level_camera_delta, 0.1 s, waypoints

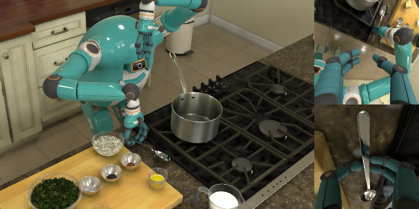R -16 1190 1404, 12 99 -10, 66 0 75, 15, tips 0 -17 130, 12 16 131, -12 15 131. L -9 899 1619, -7 93 -37, -41 -37 -84, 28, tips 0 23 146, 12 -22 147, -12 -22 147. Camera 2108, 3 58 82, 100 -6 0

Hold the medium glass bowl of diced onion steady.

R500499500500500500489t500506500i500494500m500493500 L500500500499500500501i500499500m500500500
